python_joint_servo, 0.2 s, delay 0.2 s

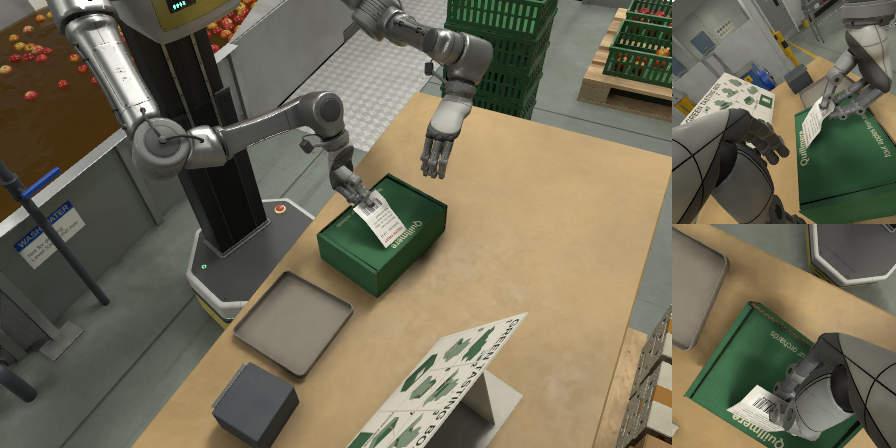R joints 50 22 -78 95 26 -79 -94, 645 -7 951, 89 2 -45, -45 -1 -89, 0, tips 17 42 134, 25 53 135, 6 55 136, -11 51 132. L joints 39 25 -20 79 68 -76 -45, 709 155 1004, 3 -11 -99, -31 94 -12, 69, tips 12 -8 134, 25 -93 135, 6 -94 135, -11 -94 132. Torso joints 916. Base. Camera 1226 -573 1812, -52 41 -75, 70 70 -10
right.servo_j([0.866, 0.383, -1.369, 1.664, 0.447, -1.386, -1.638])
right.gripper.move(0.000)
right.move_thumb(0.017, 0.042, 0.134)
right.move_index(0.025, 0.053, 0.135)
right.move_middle(0.006, 0.055, 0.136)
right.move_ring(-0.011, 0.051, 0.132)
left.servo_j([0.681, 0.438, -0.346, 1.385, 1.189, -1.327, -0.790])
left.gripper.move(0.069)
left.move_thumb(0.012, -0.008, 0.134)
left.move_index(0.025, -0.093, 0.135)
left.move_middle(0.006, -0.094, 0.135)
left.move_ring(-0.011, -0.094, 0.132)
torso.move(0.916)
base.move(0.000, 0.000, 0.000)

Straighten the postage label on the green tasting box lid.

right.servo_j([0.854, 0.371, -1.368, 1.632, 0.512, -1.369, -1.663])
right.move_thumb(0.012, 0.056, 0.129)
right.move_index(0.023, 0.047, 0.132)
right.move_middle(0.006, 0.052, 0.134)
right.move_ring(-0.011, 0.052, 0.132)
left.servo_j([0.792, 0.301, -0.547, 1.308, 0.999, -1.363, -0.648])
left.gripper.move(0.070)
left.move_thumb(0.011, -0.008, 0.134)
left.move_index(0.025, -0.094, 0.135)
